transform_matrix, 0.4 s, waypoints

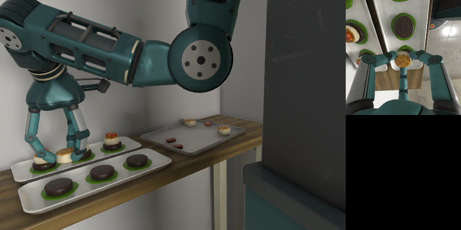R 273 279 79, 1 -1 -100, -94 34 -1, 35, tips 0 -26 152, 21 12 152, -23 13 153. Base. Camera -237 245 255, 91 -35 -24, -37 -93 -5
matrix: -0.344 -0.939 0.008 0.273 -0.939 0.344 -0.007 0.279 0.003 -0.010 -1.000 0.079; gripper: 0.035; thumb: 0.000 -0.026 0.152; index: 0.021 0.012 0.152; middle: -0.023 0.013 0.153
base: 0.000 0.000 0.000

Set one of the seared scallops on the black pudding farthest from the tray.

matrix: -0.328 -0.945 0.001 0.258 -0.945 0.328 0.002 0.300 -0.002 0.000 -1.000 0.064; gripper: 0.020; thumb: 0.000 -0.023 0.151; index: 0.017 0.010 0.150; middle: -0.018 0.009 0.151
